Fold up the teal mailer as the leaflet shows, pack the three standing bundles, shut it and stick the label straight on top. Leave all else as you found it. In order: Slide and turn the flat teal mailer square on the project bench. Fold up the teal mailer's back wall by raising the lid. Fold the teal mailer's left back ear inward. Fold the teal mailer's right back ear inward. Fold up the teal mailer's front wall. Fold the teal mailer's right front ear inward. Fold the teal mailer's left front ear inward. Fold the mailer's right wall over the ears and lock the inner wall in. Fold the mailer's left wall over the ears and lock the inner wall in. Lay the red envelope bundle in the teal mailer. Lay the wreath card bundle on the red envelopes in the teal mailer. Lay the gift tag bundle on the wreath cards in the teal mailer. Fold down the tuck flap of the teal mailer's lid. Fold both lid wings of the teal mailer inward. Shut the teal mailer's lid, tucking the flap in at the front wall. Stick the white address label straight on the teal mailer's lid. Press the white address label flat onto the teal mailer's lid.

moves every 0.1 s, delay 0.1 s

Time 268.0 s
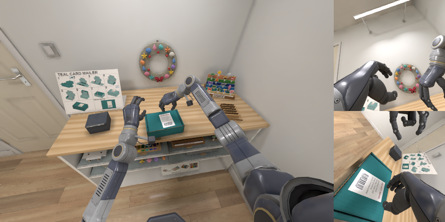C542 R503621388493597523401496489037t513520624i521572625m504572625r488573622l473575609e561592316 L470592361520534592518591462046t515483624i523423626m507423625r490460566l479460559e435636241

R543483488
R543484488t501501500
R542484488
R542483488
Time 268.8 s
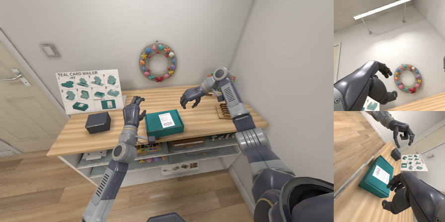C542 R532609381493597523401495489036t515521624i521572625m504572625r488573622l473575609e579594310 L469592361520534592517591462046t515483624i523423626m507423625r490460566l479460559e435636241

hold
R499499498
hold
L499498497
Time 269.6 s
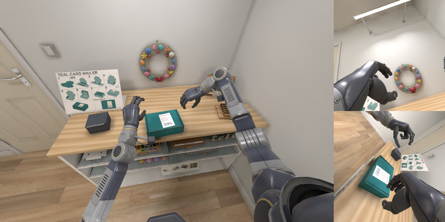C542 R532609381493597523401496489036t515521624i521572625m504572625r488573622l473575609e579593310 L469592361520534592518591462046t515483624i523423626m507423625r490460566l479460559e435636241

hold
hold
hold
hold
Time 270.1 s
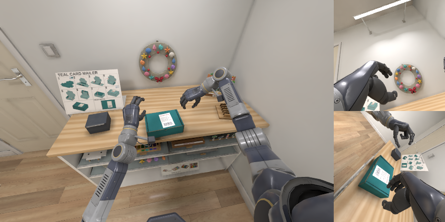C542 R532609381493597523401496489036t515521624i521572625m504572625r488573622l473575609e579593310 L469592361520534592517591462046t515483624i523423626m507423625r490460566l479460559e435636241

done
